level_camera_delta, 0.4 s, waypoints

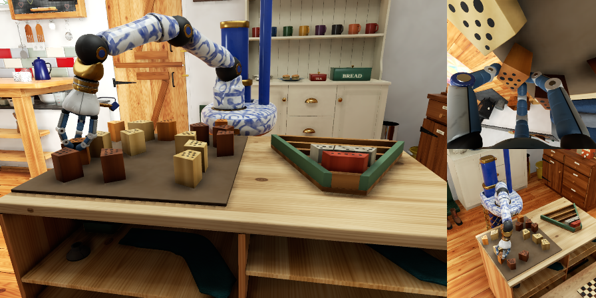R -404 213 737, -31 95 -3, 32 7 -95, 32, tips 0 -46 147, 10 8 148, -11 8 147. Base. Camera 285, -1 30 95, 100 2 0

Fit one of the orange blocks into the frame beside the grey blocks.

R538456495501484500486t500517497i498490497m502490496 B500499500
